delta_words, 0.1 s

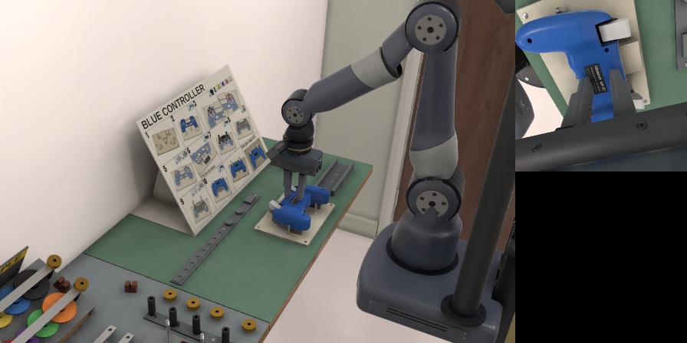R 116 787 1226, 1 100 0, -90 1 44, 22. Base. Camera 858, 2 51 86, 100 -4 0

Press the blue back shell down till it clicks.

R down 2 tipaway 0 B500500500
